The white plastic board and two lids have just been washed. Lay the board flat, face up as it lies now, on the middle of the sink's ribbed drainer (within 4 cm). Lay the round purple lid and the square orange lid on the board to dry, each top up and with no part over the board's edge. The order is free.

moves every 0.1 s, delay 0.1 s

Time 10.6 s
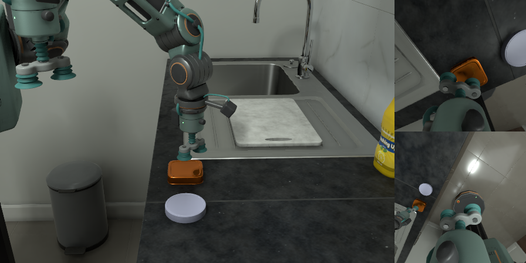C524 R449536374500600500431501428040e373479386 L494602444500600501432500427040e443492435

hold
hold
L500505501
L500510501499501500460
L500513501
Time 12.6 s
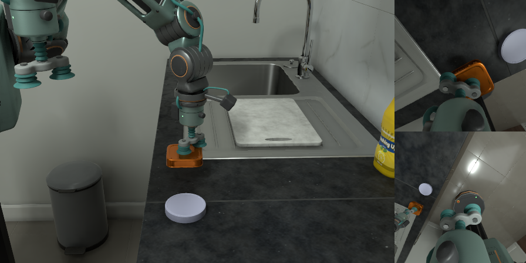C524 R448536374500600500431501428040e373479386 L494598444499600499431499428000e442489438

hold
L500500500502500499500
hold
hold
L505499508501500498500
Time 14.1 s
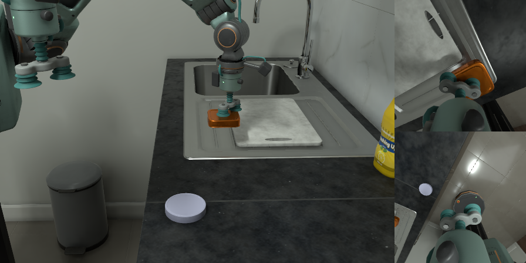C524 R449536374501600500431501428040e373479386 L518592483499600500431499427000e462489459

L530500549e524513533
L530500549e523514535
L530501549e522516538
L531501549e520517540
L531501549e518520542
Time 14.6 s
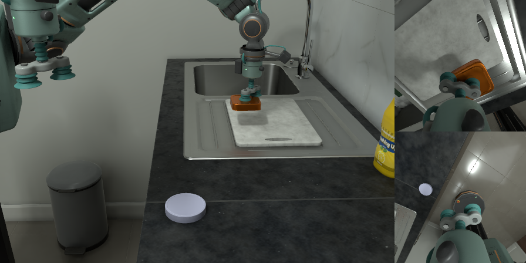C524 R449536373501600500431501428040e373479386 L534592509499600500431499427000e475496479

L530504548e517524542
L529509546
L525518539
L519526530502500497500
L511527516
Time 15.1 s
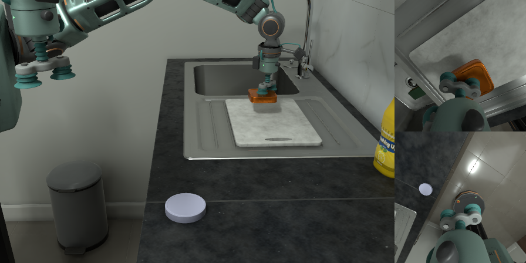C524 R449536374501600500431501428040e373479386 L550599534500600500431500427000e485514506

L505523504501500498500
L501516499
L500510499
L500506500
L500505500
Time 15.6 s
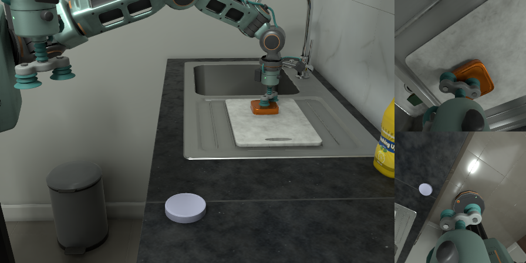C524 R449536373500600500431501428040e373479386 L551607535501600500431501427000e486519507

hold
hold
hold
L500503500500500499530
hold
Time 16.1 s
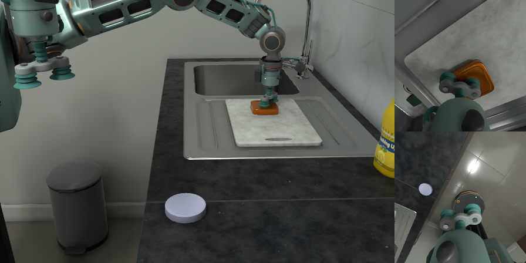C524 R448536373501600500431501428040e373479386 L551607535500600500431500427000e487520508

L500503500501500499500
hold
hold
hold
L500495499
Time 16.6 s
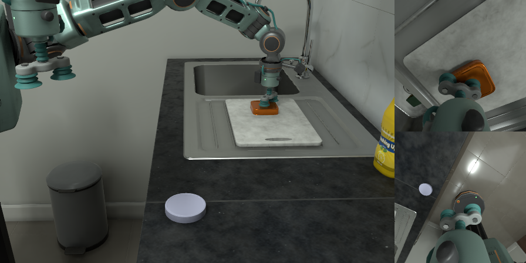C524 R449536374500600500431501428040e373479386 L551608535501600500431501427040e487520507

L500487499
L498477494
L493468485
L487468472
L481476460
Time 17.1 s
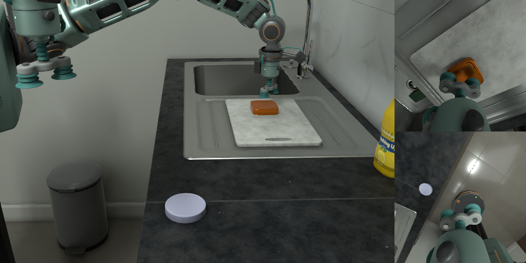C524 R449536374500600500431500428040e373479386 L548596529501600500431501427040e483509501

L478486452
L477494448
L477498448
L477500448
L476500447
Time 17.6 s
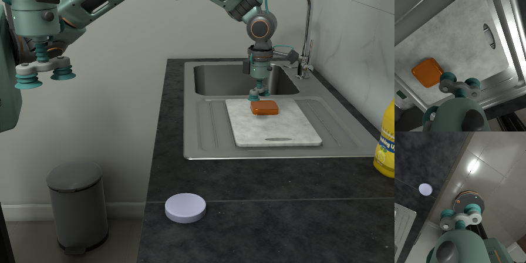C524 R449536374500600500431501428040e373479386 L537592505501600500432501427040e477499482

L476500447
L476500448
L476500448
L476500447
L476500447
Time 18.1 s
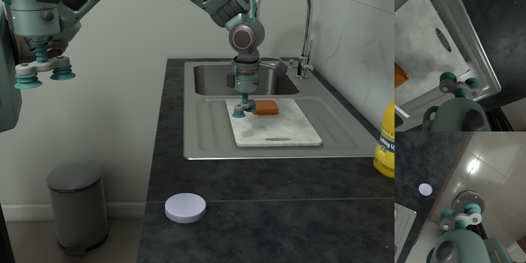C524 R449536374500600500431501428040e373479386 L525592477501600501431501427040e466493462

L477500448e478497471
L477500448e477498472
L476501448e477498475
L476500448e477498478
L476500448e478499479
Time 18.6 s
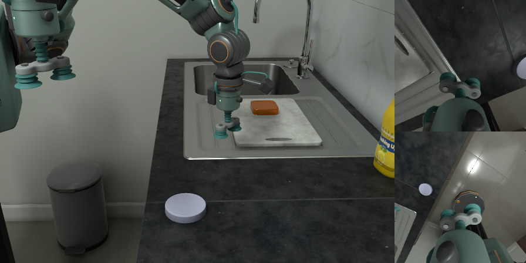C524 R449536374500600500431501428040e373479386 L512593449501600501431501427040e454490447

L476500448e479501480
L477502448e480502482
L477504448e482504483
L478507451499500501500e488505487
L480513458e495505492
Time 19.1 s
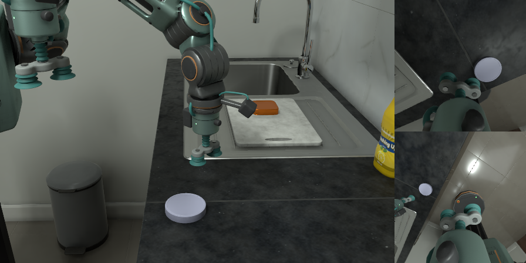C524 R449536373500600500431501428040e373479386 L500594422501600501431501427040e442491436

L486517470e500507493
L494518485e504508495
L498514495e506506499
Le504502501
hold
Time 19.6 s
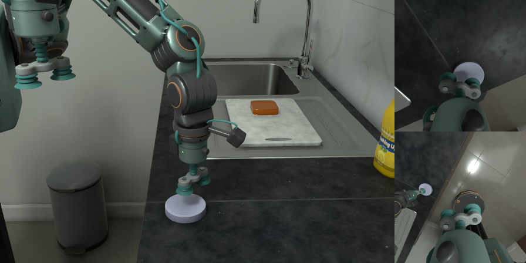C524 R449536374500600500431501428040e373479386 L495602411500600501432500427040e442495433

L500499500
L500500500
L500504500
L500509502
L499513502500500500460
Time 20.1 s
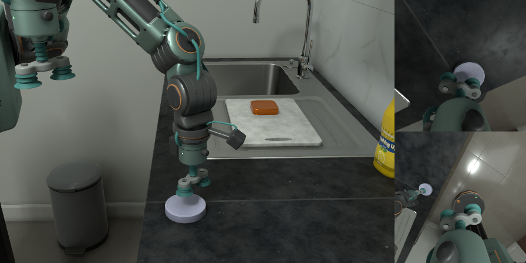C524 R449536374500600500431501428040e373479386 L495603411500600500431500427040e443495432

L499514501
L499513501
L500511500
L500508500
L500506500
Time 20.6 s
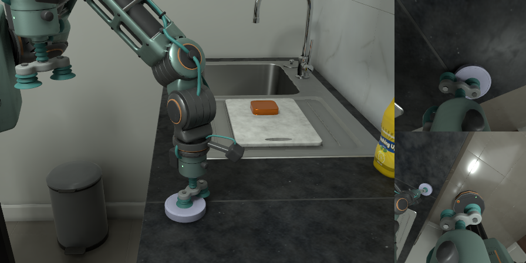C524 R449536374500600500431501428040e373479386 L495609412500600500431500427000e445499431

L500504501
hold
L500502501
L500497501
L500489501
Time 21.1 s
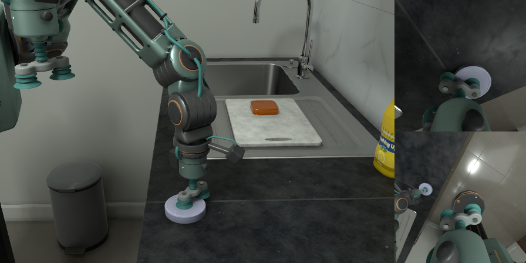C524 R448536373500600500431501428040e373479386 L495610412499600500431499427000e445499431

L500479500
L499475500
L499477500
L500485500
L501494500
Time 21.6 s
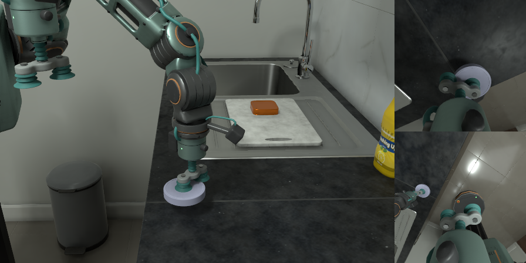C524 R448536374500600500431501428040e373479386 L494599412500600500431500427000e442493434

hold
hold
hold
L504498507501500498500
L509496515
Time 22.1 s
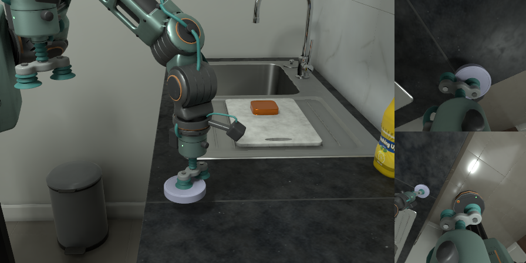C524 R448536373500600500431501428040e373479386 L495598413500600500431500427000e442492434

L515494524
L520493532
L524492539
L527491544
L528492545
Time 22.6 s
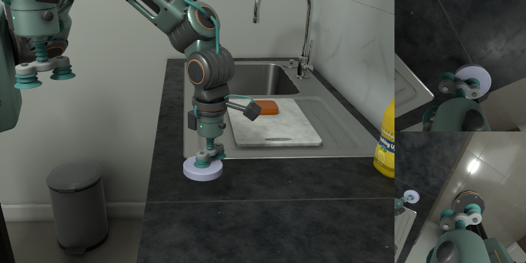C524 R449536374500600500431501428040e373479386 L504595428500600500431500427000e447490440

L528493545
L528495546
L528497546
L527499546
L528500546e521508519
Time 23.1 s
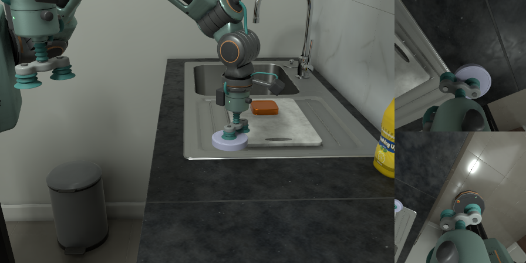C524 R449536374501600500431501428040e373479386 L519592452500600499431500427000e458490452

L528500546e522510521
L528501546e521510523
L528501546e521511526
L528500546e520512527
L528500546502500498500
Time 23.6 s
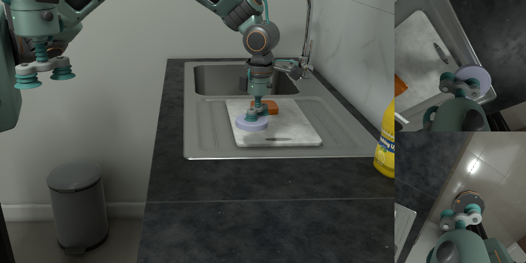C524 R449536374501600500431501428040e373479386 L534593476500600499431500427000e470494466

L528502545
L527505545
L526510543
L522519535
L516526525
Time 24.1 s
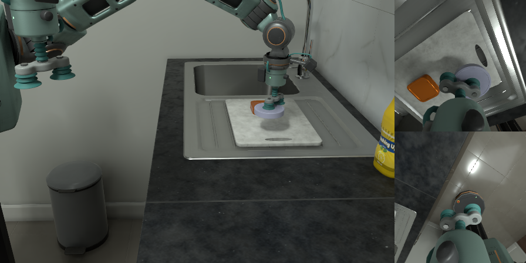C524 R449536374501600500431501428040e373479386 L549596500500600500431501427000e480504483

L509526513
L503521504
L500514500
L499510499
L500506499
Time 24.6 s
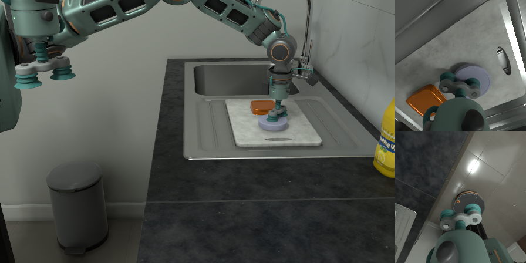C524 R449536373500600500431501428040e373479386 L552607505501600501431501427000e486514489

L500504500
L500503500
hold
hold
L500502500500500500530
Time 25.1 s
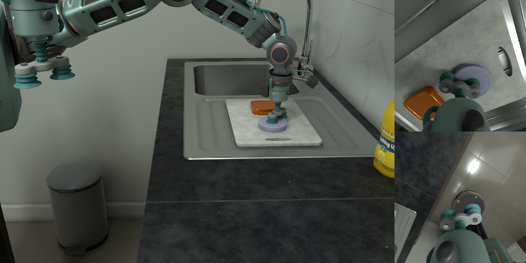C524 R448536374501600500431501428040e373479386 L552608505501600500431500427000e486515489

hold
hold
hold
hold
L500500500
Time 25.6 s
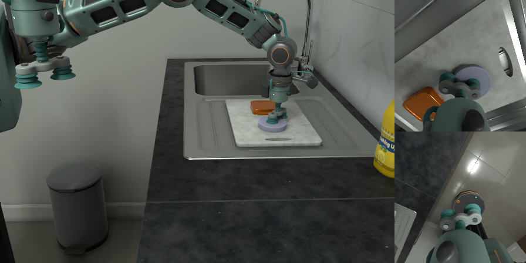C524 R449536374500600500431501428040e373479386 L552608505500600500431500427040e486515489

L500495500
L500487500
L498474500
L495461500
L489453499
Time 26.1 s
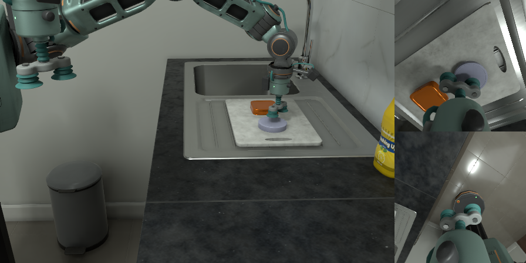C524 R449536374500600500431501428040e373479386 L551601505501600500431500427040e485511489

L480450498
L473454498
L469461497
L471471497
L477480498
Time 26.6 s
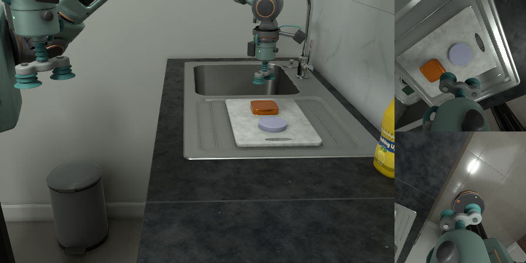C524 R449536374500600500431501428040e373479386 L539578504501600500431501427040e472492485

L486488499
hold
L499500500
hold
hold
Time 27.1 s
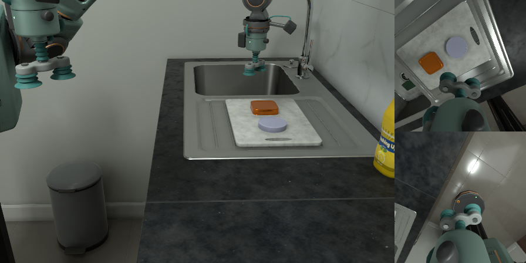C524 R449536374500600500431501428040e373479386 L534573503501600500431501427040e467486482

hold
hold
hold
hold
hold
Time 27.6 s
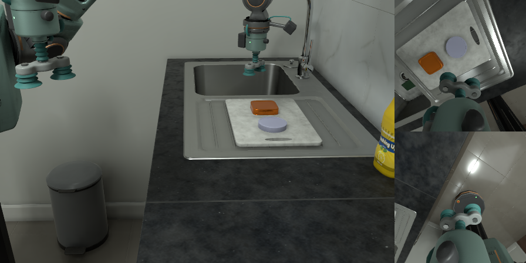C524 R449536374500600500431501428040e373479386 L534573503501600500431500427040e467486482

hold
hold
hold
hold
hold
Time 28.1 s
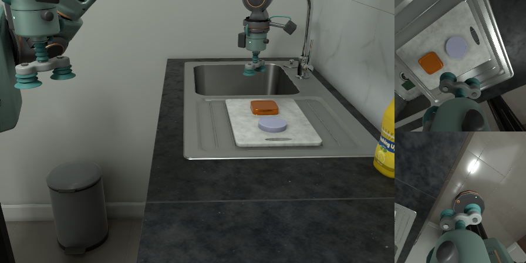C524 R449536374500600500431501428040e373479386 L534573503501600500431500427040e467486482

hold
hold
hold
hold
hold
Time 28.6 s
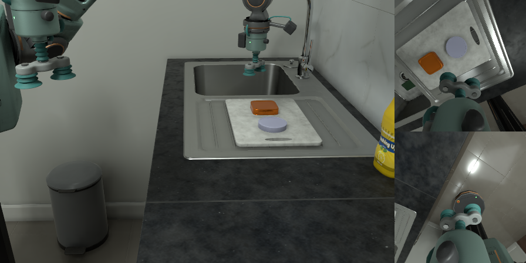C524 R449536374500600500431501428040e373479386 L534573503501600500431500427040e467486482

done
